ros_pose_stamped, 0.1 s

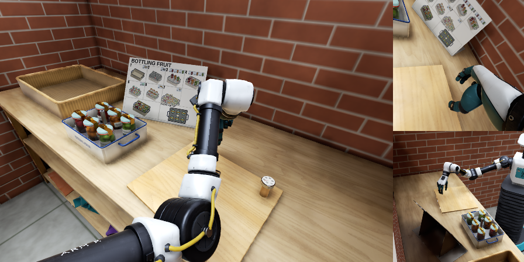R 558 -565 138, 0 0 -100, 100 -2 0, 56, tips 15 11 125, 23 82 126, 6 82 126, -10 40 66, -22 39 59. Base. Camera 19 -432 525, 82 -9 -56, -8 -100 4
pose: {position: {x: 0.5579, y: -0.5648, z: 0.1381}, orientation: {x: -0.715, y: -0.700, z: 0.001, w: 0.000}}
gripper: {position: 0.0560}
thumb: {thumb_x: 0.0152, thumb_y: 0.0111, thumb_z: 0.1246}
index: {index_x: 0.0233, index_y: 0.0820, index_z: 0.1257}
middle: {middle_x: 0.0061, middle_y: 0.0821, middle_z: 0.1257}
ring: {ring_x: -0.0097, ring_y: 0.0402, ring_z: 0.0658}
little: {little_x: -0.0215, little_y: 0.0393, little_z: 0.0592}
base: {forward: 0.0000, left: 0.0000, turn_left: 0.000}

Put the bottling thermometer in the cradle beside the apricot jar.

pose: {position: {x: 0.5177, y: -0.6089, z: 0.1369}, orientation: {x: -0.677, y: -0.736, z: -0.001, w: 0.001}}
gripper: {position: 0.0559}
thumb: {thumb_x: 0.0153, thumb_y: 0.0112, thumb_z: 0.1247}
index: {index_x: 0.0233, index_y: 0.0822, index_z: 0.1257}
ring: {ring_x: -0.0097, ring_y: 0.0407, ring_z: 0.0654}
little: {little_x: -0.0213, little_y: 0.0393, little_z: 0.0589}
base: {forward: 0.0000, left: -0.0001, turn_left: 0.000}
